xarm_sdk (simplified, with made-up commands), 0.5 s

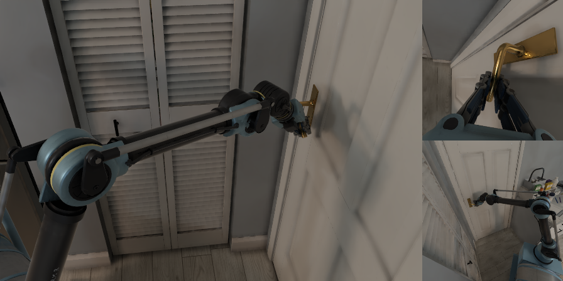R 456 917 984, 15 67 -73, 75 40 52, 15. Camera 822 -53 1789, -45 61 -66, 80 61 1
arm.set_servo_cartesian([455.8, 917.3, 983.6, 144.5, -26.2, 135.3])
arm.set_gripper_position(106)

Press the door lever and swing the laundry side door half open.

arm.set_servo_cartesian([435.1, 913.9, 963.6, 145.4, -40.3, 136.3])
arm.set_gripper_position(4)
